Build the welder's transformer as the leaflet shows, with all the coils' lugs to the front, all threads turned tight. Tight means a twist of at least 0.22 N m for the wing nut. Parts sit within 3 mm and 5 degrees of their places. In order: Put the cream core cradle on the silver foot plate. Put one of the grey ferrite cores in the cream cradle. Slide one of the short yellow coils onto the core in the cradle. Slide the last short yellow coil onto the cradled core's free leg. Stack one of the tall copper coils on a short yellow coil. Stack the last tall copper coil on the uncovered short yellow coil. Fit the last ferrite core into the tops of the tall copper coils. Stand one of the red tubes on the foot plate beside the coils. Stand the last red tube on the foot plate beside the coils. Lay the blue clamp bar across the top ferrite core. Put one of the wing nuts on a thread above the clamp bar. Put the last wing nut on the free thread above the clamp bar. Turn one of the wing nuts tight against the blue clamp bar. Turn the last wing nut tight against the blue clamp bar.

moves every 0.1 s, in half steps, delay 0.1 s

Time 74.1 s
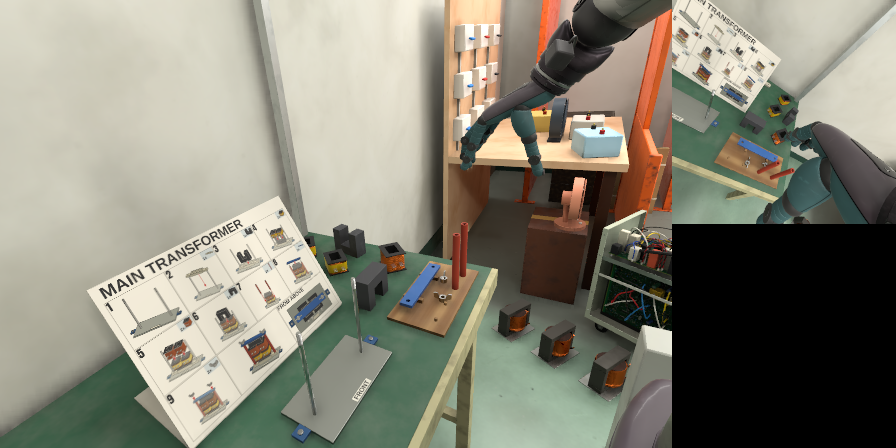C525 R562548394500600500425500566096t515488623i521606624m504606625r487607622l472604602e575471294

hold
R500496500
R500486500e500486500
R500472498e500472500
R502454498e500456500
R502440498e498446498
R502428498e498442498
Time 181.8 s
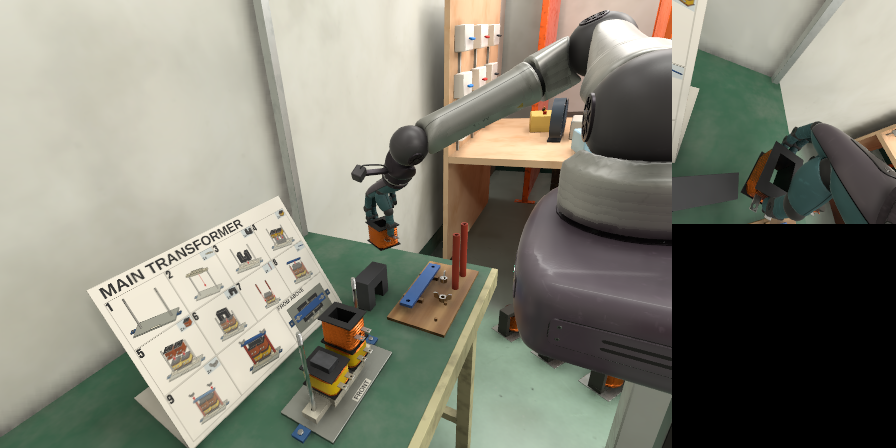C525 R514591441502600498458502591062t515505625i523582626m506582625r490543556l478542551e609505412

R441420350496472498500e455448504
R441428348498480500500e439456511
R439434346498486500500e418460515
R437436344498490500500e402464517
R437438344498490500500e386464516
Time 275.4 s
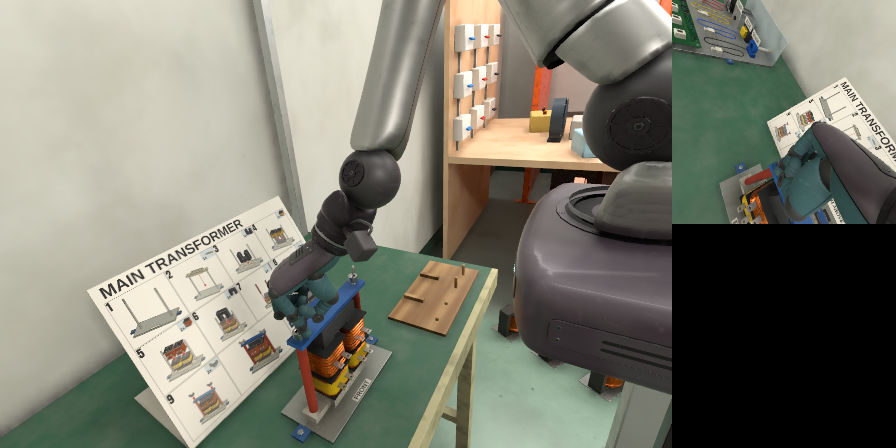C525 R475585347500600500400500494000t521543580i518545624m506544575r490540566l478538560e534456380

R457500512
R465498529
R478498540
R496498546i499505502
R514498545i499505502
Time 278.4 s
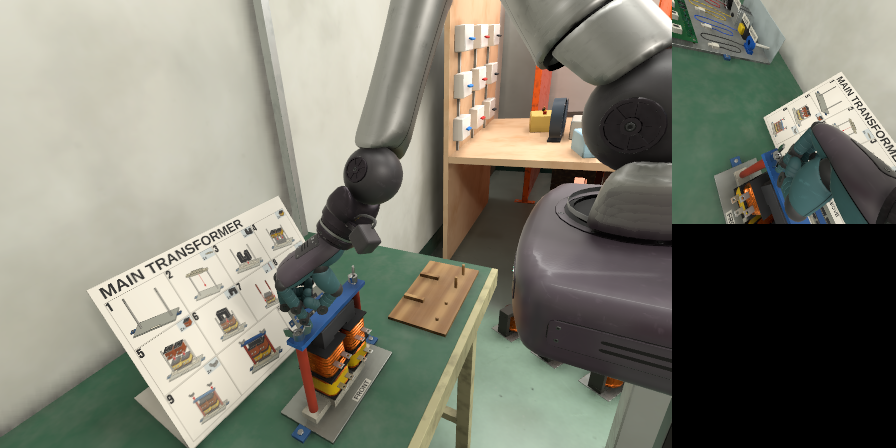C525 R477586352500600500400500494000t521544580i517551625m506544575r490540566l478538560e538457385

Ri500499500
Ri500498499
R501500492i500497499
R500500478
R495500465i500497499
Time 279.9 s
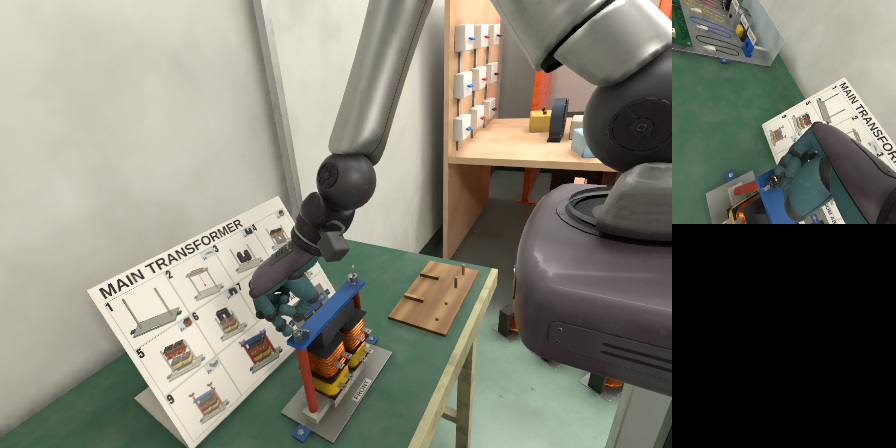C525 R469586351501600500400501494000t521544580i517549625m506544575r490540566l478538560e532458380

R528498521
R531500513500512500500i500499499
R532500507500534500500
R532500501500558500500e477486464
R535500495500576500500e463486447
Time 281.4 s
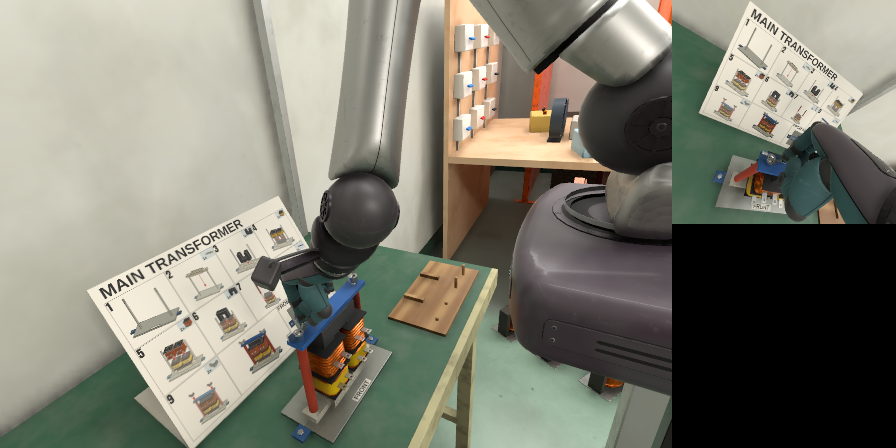C525 R478586350499600501437499578000t521544580i515566628m506544575r490540566l478538560e520457366

R517504491498502498500i505469490
Ri506467489
Ri506466488
Ri506466488
R515502493
R508502501
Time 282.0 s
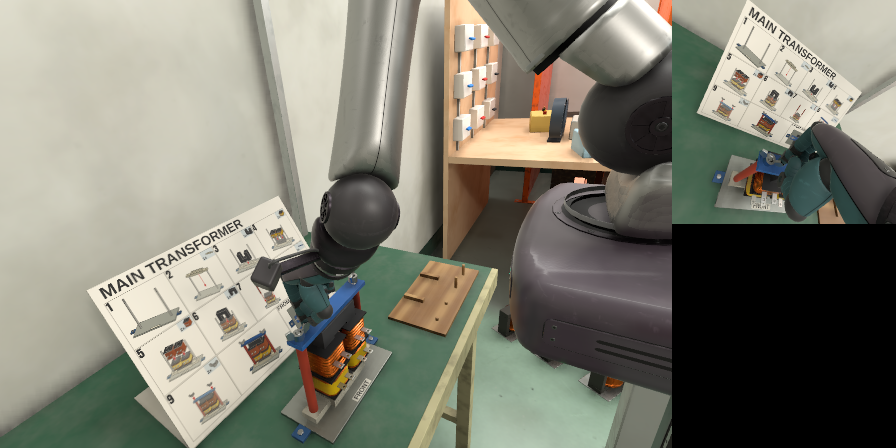C525 R478586351499600501438498578000t521544580i516563628m506544575r490540566l478538560e520457366

R499498512
R490488521i505469488
R492470527498492498500
R497450532498480498500i505473488
R509442539498456500500i506476488
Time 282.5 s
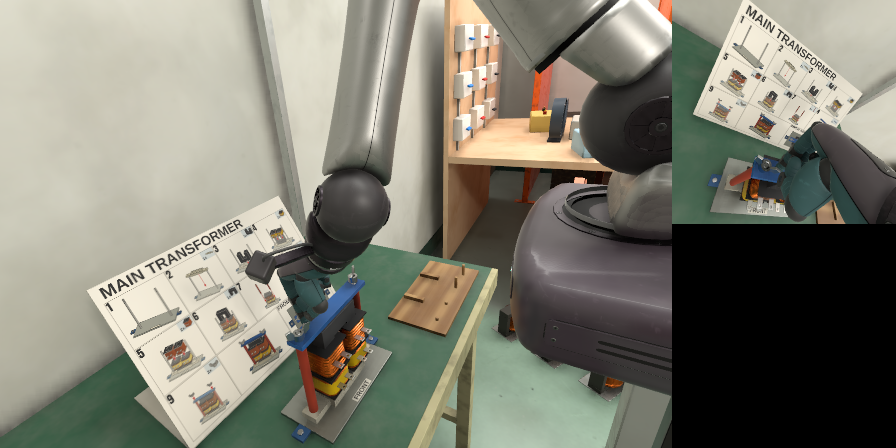C525 R476585354500600500438500578000t521544580i517550625m506544575r490540566l478538560e522456367

R519456556500428502500i502491495e610452532
R528476571500404502500i499504502e619470563
R537490578500390500500i499507504e628496596
R545496576500384498500i499508504
R549500577500380498500i499506503
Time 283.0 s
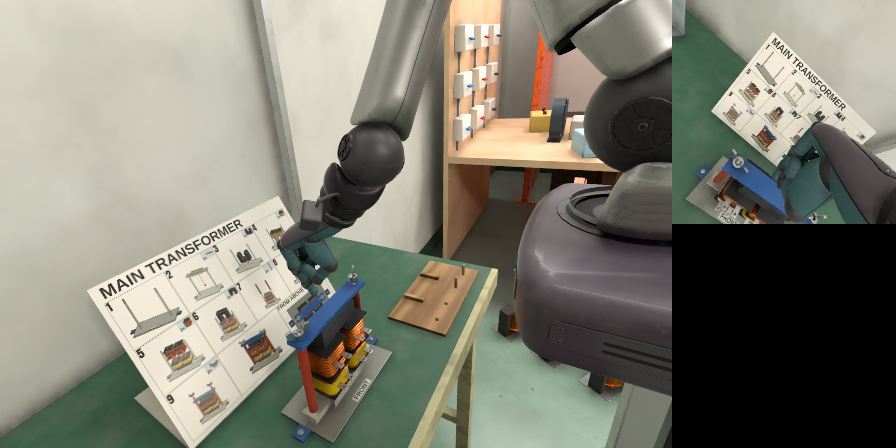C525 R478577363499600500410500543000t521543581i519539621m506544575r490540566l478538560e542448374

R549500581500380500500
R549502587500380502500i499502501
R547506586500386502500
R538522574500410502500i499502501
R529538553500438502500i500502501e542582568
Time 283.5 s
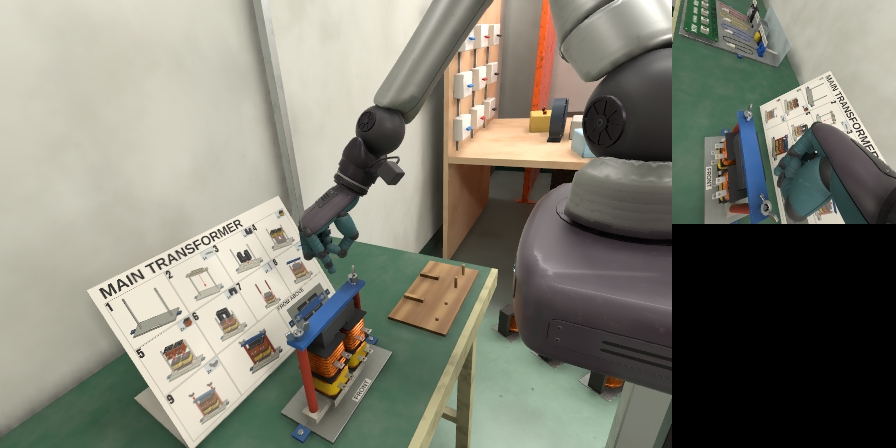C525 R487578378501600500406501467000t521544581i518546624m506544575r490540566l478538560e569460398

R517542532500466502500e512558543
R514536519e504538526
R519522518e513522515
R528512519e523512508
R539504513e532504501
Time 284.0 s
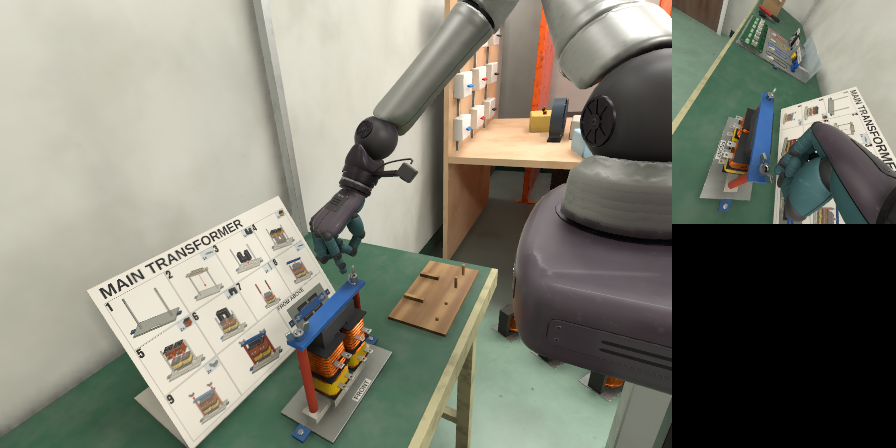C525 R491584386500600500418500442000t521544580i518547624m506544575r490540566l478538560e575471407

R544502502e535498495
R541500486e531494493
R535500471e521490492
R522500460i500497499e505490492
R506500452i500497499e489488493
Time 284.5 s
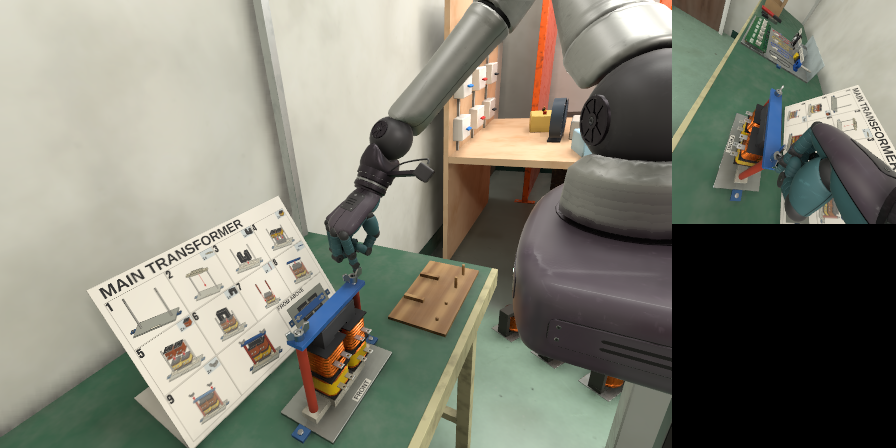C525 R498585386500600500418500442000t521544580i517550625m506544575r490540566l478538560e581471407

R488500453e472492496
R473500460e460494498
R462500475e456500502
R457498492i499504501e457504504
R459498510e467508507
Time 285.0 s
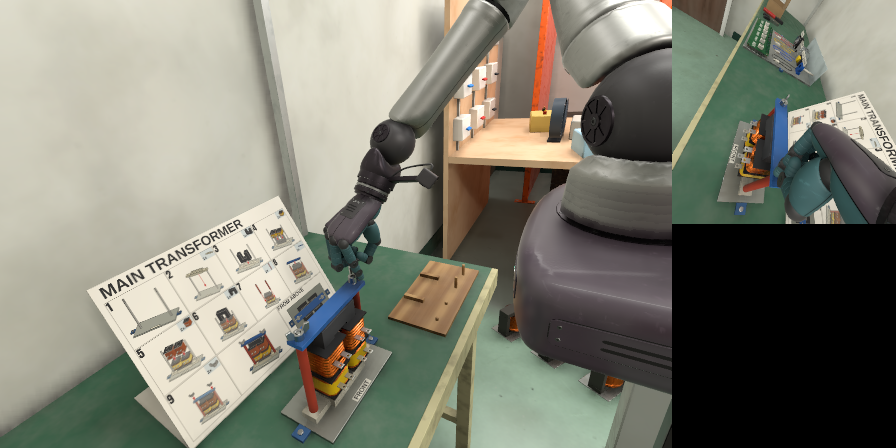C525 R496585379500600500419500442000t521544580i518544623m506544575r490540566l478538560e576470406

R463498527i499507502e477510508
R479500538i498507503e493512507
R492500545i498507503e507512509
R512500543i499506502e524510506
R529498535i500501500e534506503
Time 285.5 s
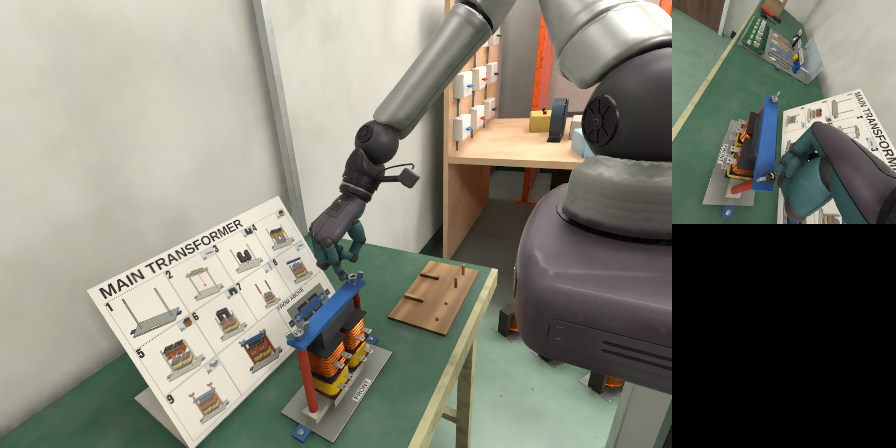C525 R490585383500600499419500442000t521544580i517551626m506544575r490540566l478538560e573471407

R540498520i500498499e540502500
R546500502i500497499e539498495
R541500486i500495499e531494493
R535500471e519490490
R522500458i500496499e503488492
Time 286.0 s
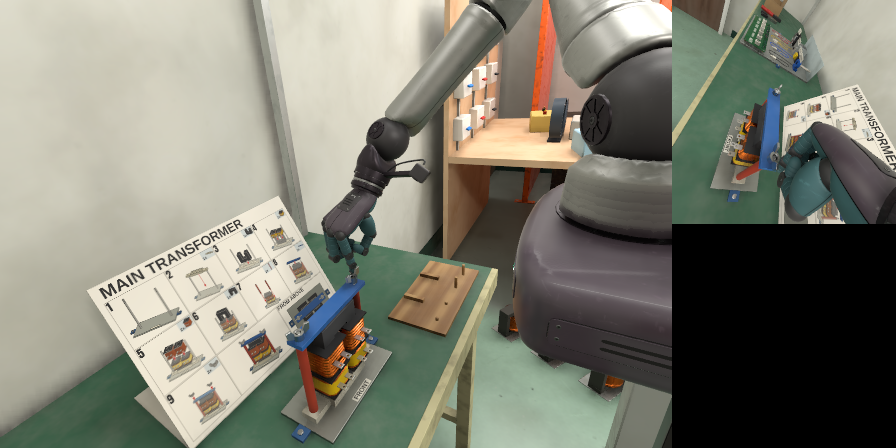C525 R496585387500600500418500442000t521544580i517551625m506544575r490540566l478538560e580472407

R506500452e489490493
R488500453i500498499e472492498
R473500462e460496498
R462500477i500501500e456500502
R457500492i500501500e457504504
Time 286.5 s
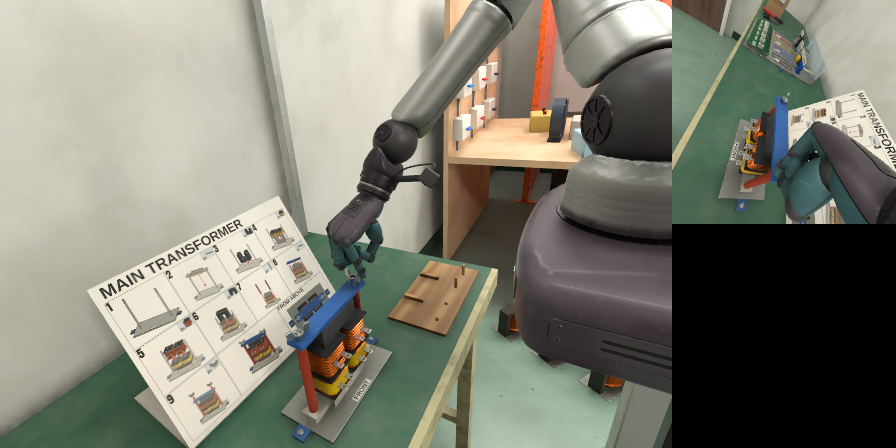C525 R497585380500600500418500442000t521543581i518543623m506544575r490540566l478538560e578470406

R459498510i499502501e467508507
R466498525i499504501e479512508
R478498540e495512508
R494500546i499505502e509512507
R512500545502500500500i499505502e524510506
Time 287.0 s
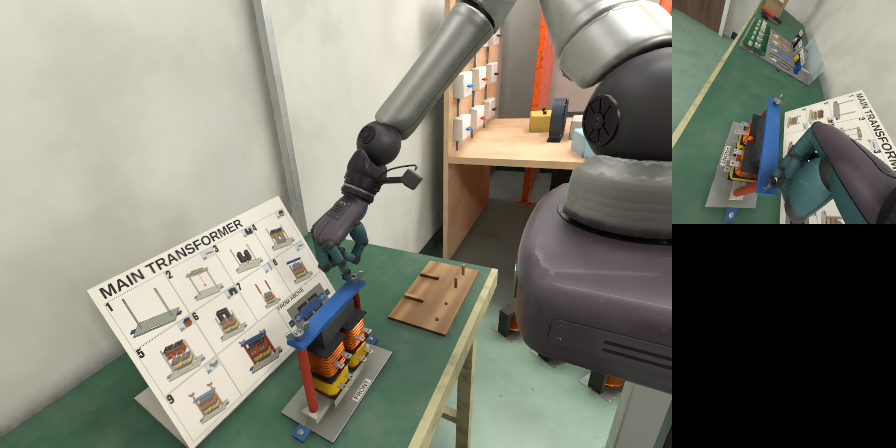C525 R491585381500600499419500442000t521543581i518543623m506544575r490540566l478538560e572471407

R529502537i499505502e538508505
R540500520i499504501e540502500
R546500502i499501500e539496495
R544500484
R535500471i500499500
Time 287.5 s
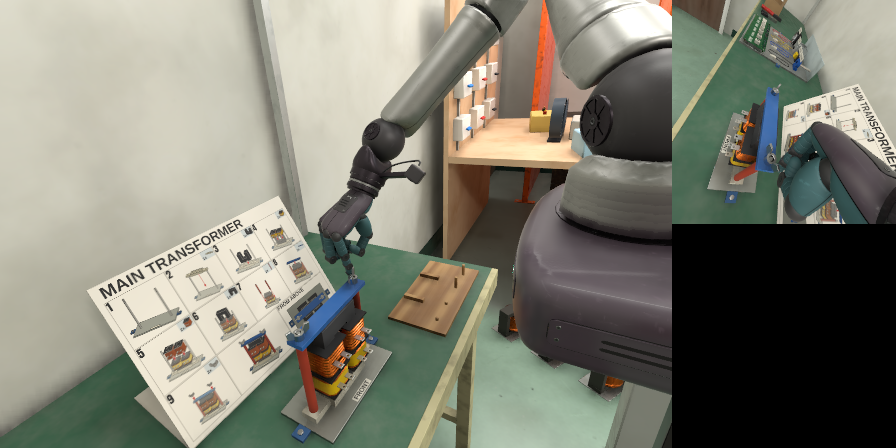C525 R495586387500600500419500442000t521544580i516552626m506544575r490540566l478538560e578472407

R522500458i500499500
R506500452i500499500
R488500455i500498499
R473500462
R474500474i500501500
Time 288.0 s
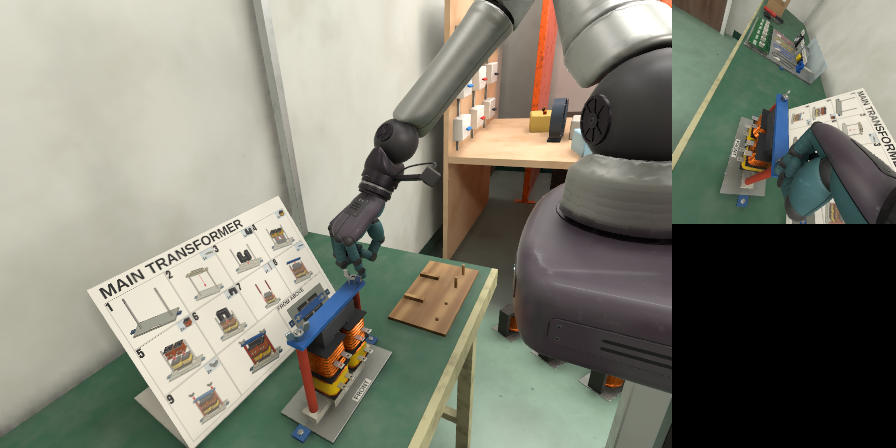C525 R499586381500600500419500442000t521544580i517546624m506544575r490540566l478538560e579470406

Ri499502501
R491498491
R496498496
Ri499505502
Ri499507502
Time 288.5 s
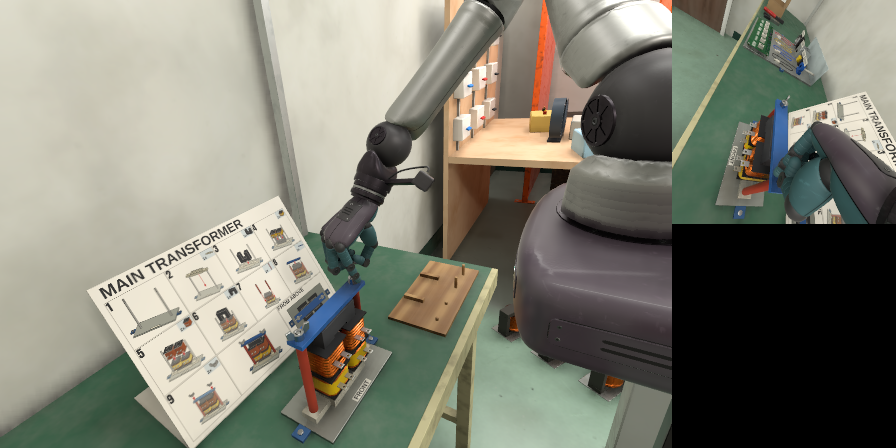C525 R495586378500600500419500442000t521544580i518544623m506544575r490540566l478538560e575470406

R498498498
R486500503i499506502
R473500508
R468500519
R471500530i499506502
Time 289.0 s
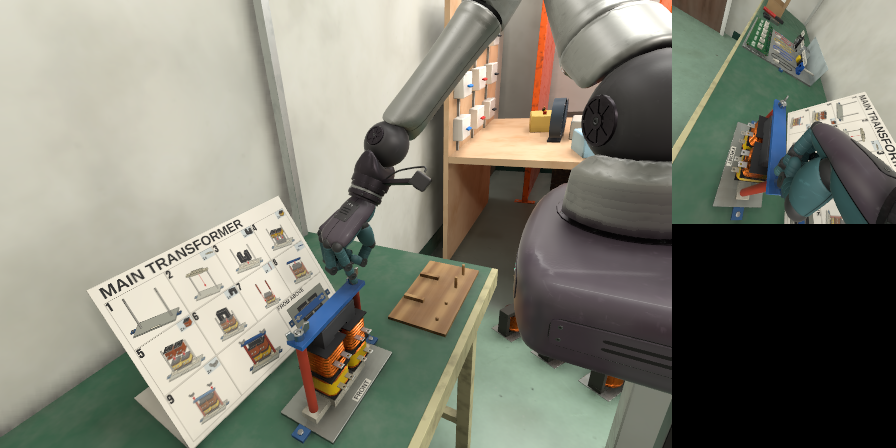C525 R494586378500600500419500442000t521544580i517547624m506544575r490540566l478538560e574470406

R482500541
R498500544
R517500540i499501500
R533498531i499500500
R543498516i500496499
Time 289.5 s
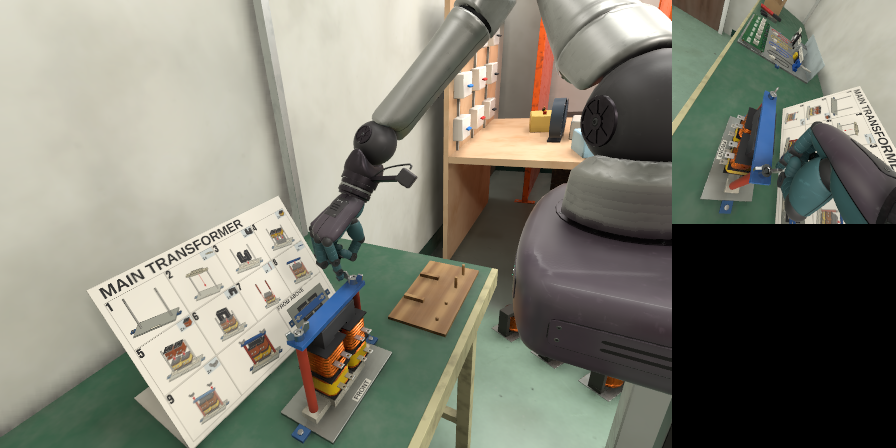C525 R491586385500600500419500442000t521544580i516554626m506544575r490540566l478538560e574472408

R548500500i500498499
R544500482
R535500469i500496499
R520500458i500496499
R504500452i500497499
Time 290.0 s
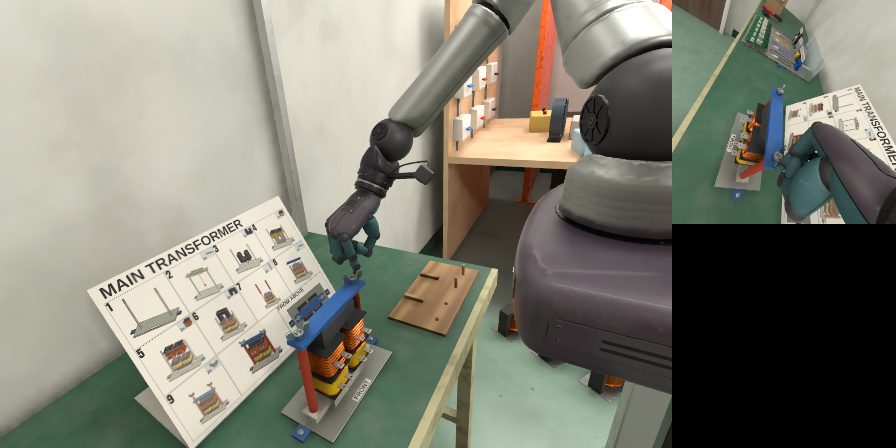C525 R498586386500600500418500442000t521544580i517550625m506544575r490540566l478538560e580472407

R486500455i500497499
R471500461
R460500478
R454500494i499503501
R459500512
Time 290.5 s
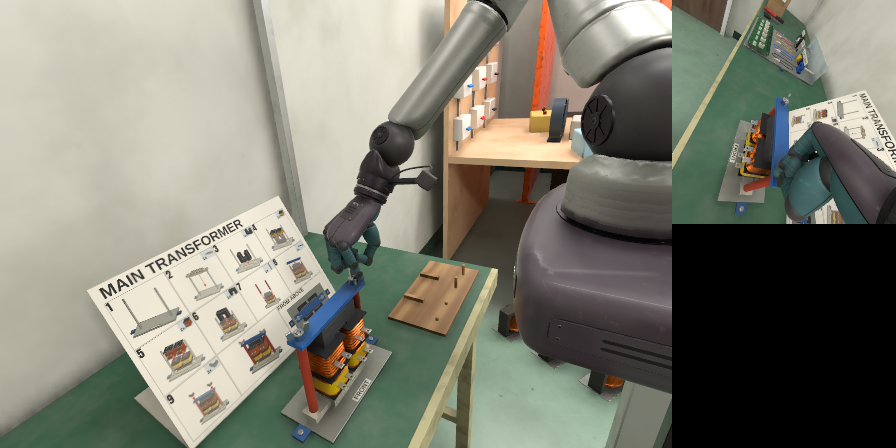C525 R496586379500600500419500442000t521544580i518543623m506544575r490540566l478538560e576470406

R468498525
R483498535
R497500538i499504501
R509500535i499504501
R515500529500504502500i499504501
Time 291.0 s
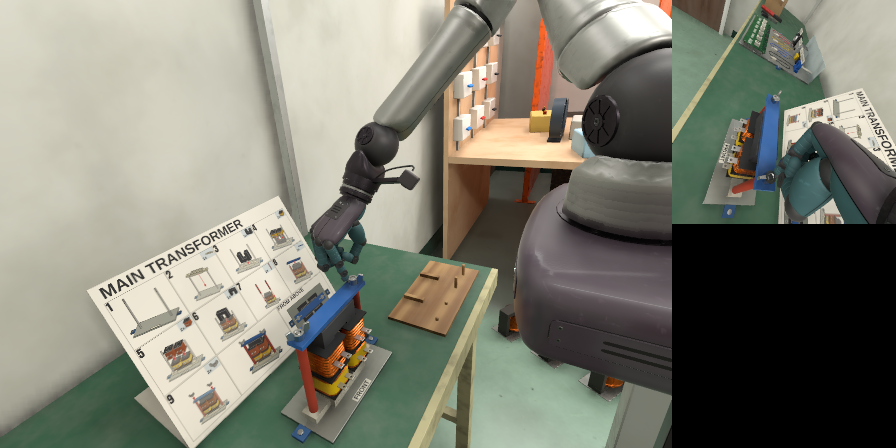C525 R491586382500600500419500442000t521544580i517547624m506544575r490540566l478538560e573472408

R522500526500524500500i499504501
R526500522500548500500
R531500517502572500500i500498499
R533500511502584500500i500497499
R536500505502592500500
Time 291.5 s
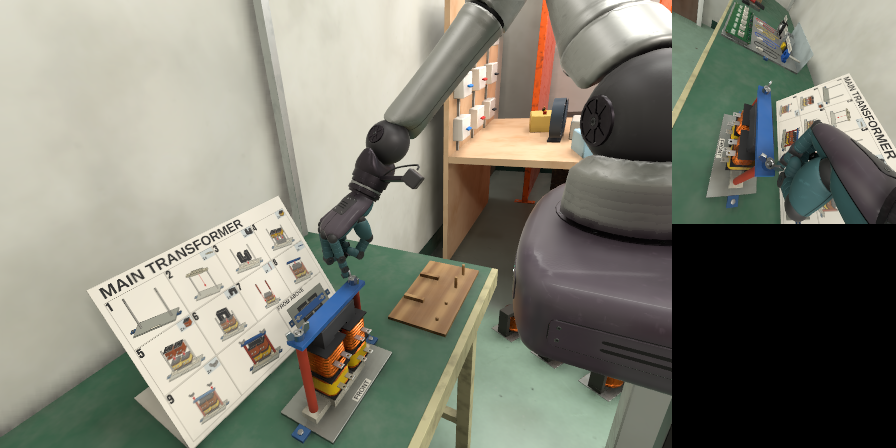C525 R494586386500600499410500457000t521544580i516557627m506544575r490540566l478538560e577470406

R538500501502594500500i501493498
R539502495500596500500i501489497e467458463
R539502491500592498500i502486497e458466470
R535502493500568498500i502483496e466478481
Ri503480495e477488488
